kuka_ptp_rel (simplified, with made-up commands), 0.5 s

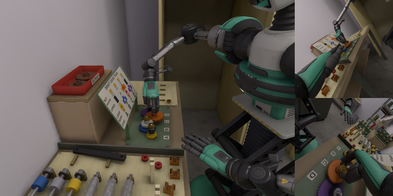R joints 100 76 -111 111 119 -51 -65, 411 -238 78, 0 0 -100, 12 99 0, 19, tips 14 29 124, 24 62 125, 6 65 125, -9 41 58, -21 40 52. L joints 88 82 -125 131 -6 12 57, 318 108 51, 15 -44 -88, -31 83 -47, 30, tips 55 -104 74, 27 -144 97, 4 -153 102, -17 -145 98, -40 -122 85. Torso joints 235. Base. Camera 578 510 547, -15 -87 -47, -98 19 -3

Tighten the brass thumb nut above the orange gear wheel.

R: PTP_REL {A1 -1.32, A2 8.13, A3 -1.09, A4 16.32, A5 -49.69, A6 10.39, A7 74.41}
R: GRIP(4.0)
R: SET_thumb({thumb_x 0.8, thumb_y 6.5, thumb_z -1.9})
R: SET_index({index_x -0.4, index_y -3.1, index_z -0.9})
R: SET_middle({middle_x 0.2, middle_y -3.6, middle_z -1.8})
R: SET_ring({ring_x -0.7, ring_y 2.3, ring_z -1.6})
L: PTP_REL {A1 0.04, A2 0.05, A3 -0.05, A4 0.08, A5 -0.06, A6 -0.05, A7 0.01}
L: GRIP(30.0)
